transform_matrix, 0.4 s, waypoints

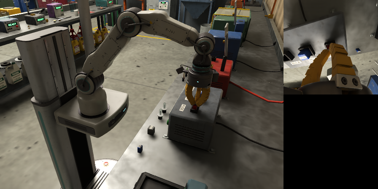R 531 59 185, 2 0 -100, 1 -100 0, 1. Camera 616 -642 643, -36 77 -52, 91 42 0
matrix: 1.000 0.008 0.016 0.531 0.008 -1.000 0.001 0.059 0.016 -0.001 -1.000 0.185; gripper: 0.001

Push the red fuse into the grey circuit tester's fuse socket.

matrix: 1.000 0.008 0.002 0.517 0.008 -1.000 -0.002 0.056 0.002 0.002 -1.000 0.239; gripper: 0.041
